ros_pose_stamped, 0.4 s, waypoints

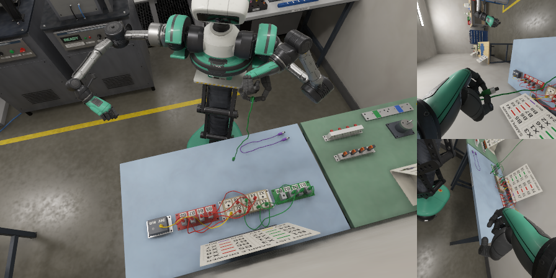R 387 -497 1083, 10 -1 -100, 18 98 1, 15, tips 17 26 107, 17 68 108, 6 43 74, -10 40 66, -21 39 59. L 430 180 1420, 72 2 -69, -3 100 -1, 3, tips 18 -34 106, 18 -58 108, 7 -45 63, -10 -43 56, -22 -42 51. Base. Camera 902 149 2021, -46 -12 -88, -20 98 -3
right_pose: {position: {x: 0.3866, y: -0.4968, z: 1.0832}, orientation: {x: 0.091, y: 0.995, z: -0.002, w: 0.050}}
right_gripper: {position: 0.0146}
right_thumb: {thumb_x: 0.0167, thumb_y: 0.0259, thumb_z: 0.1067}
right_index: {index_x: 0.0171, index_y: 0.0680, index_z: 0.1080}
right_middle: {middle_x: 0.0062, middle_y: 0.0432, middle_z: 0.0738}
right_ring: {ring_x: -0.0100, ring_y: 0.0404, ring_z: 0.0657}
right_little: {little_x: -0.0213, little_y: 0.0388, little_z: 0.0595}
left_pose: {position: {x: 0.4297, y: 0.1805, z: 1.4200}, orientation: {x: -0.016, y: 0.920, z: 0.004, w: 0.392}}
left_gripper: {position: 0.0028}
left_thumb: {thumb_x: 0.0180, thumb_y: -0.0336, thumb_z: 0.1063}
left_index: {index_x: 0.0183, index_y: -0.0581, index_z: 0.1079}
left_middle: {middle_x: 0.0065, middle_y: -0.0447, middle_z: 0.0628}
left_ring: {ring_x: -0.0103, ring_y: -0.0430, ring_z: 0.0561}
left_little: {little_x: -0.0220, little_y: -0.0416, little_z: 0.0511}
base: {forward: 0.0000, left: 0.0000, turn_left: 0.000}

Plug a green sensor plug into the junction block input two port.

right_pose: {position: {x: 0.3870, y: -0.4986, z: 1.0821}, orientation: {x: 0.091, y: 0.995, z: -0.001, w: 0.049}}
right_index: {index_x: 0.0168, index_y: 0.0678, index_z: 0.1080}
right_ring: {ring_x: -0.0100, ring_y: 0.0403, ring_z: 0.0655}
right_little: {little_x: -0.0211, little_y: 0.0388, little_z: 0.0594}
left_pose: {position: {x: 0.4303, y: 0.1782, z: 1.4202}, orientation: {x: -0.016, y: 0.920, z: 0.005, w: 0.392}}
left_gripper: {position: 0.0000}
left_thumb: {thumb_x: 0.0190, thumb_y: -0.0386, thumb_z: 0.1043}
left_index: {index_x: 0.0194, index_y: -0.0516, index_z: 0.1045}
left_middle: {middle_x: 0.0065, middle_y: -0.0445, middle_z: 0.0630}
left_ring: {ring_x: -0.0107, ring_y: -0.0425, ring_z: 0.0556}
left_little: {little_x: -0.0212, little_y: -0.0407, little_z: 0.0519}
base: {forward: -0.0311, left: 0.0494, turn_left: 0.000}
